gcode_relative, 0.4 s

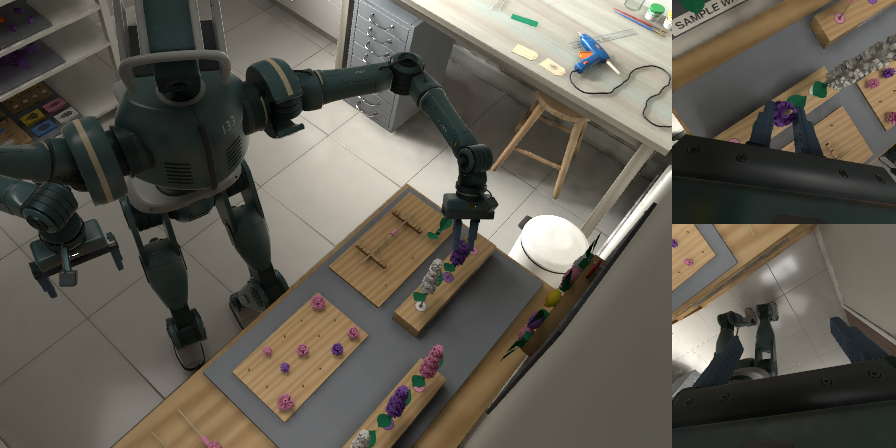R 313 -314 385, 0 0 -100, 0 -100 0, 110. L 516 460 206, 47 -25 -85, -47 -88 0, 24. Base. Camera 980 -279 1369, -46 35 -82, 51 85 8

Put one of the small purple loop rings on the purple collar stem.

T2 G91 G1 X0.2 Y0.2 Z-1.4 A0.0 B0.0 C0.0 S35.7
